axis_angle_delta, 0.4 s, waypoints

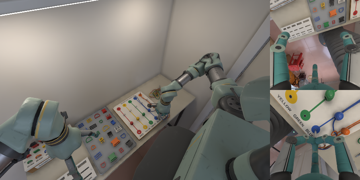R 306 -302 812, 5 5 -100, 22 -98 -3, 0, tips 0 -7 134, 7 5 132, -7 4 134. L 405 171 1070, 0 0 -100, 0 -100 0, 142, tips 0 82 147, 71 -41 147, -71 -41 147. Base. Camera 159 149 1537, 43 -54 -73, -78 -62 -1

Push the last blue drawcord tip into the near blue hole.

right position: 0.0 0.0 -0.3; thumb: 0.0 0.5 -0.3; index: -0.4 -0.3 -0.3; middle: 0.5 -0.4 -0.4
left position: 0.0 0.0 0.0; rotation: -0.01 1.00 0.03 0.1
base: 0.0 0.0 0.0
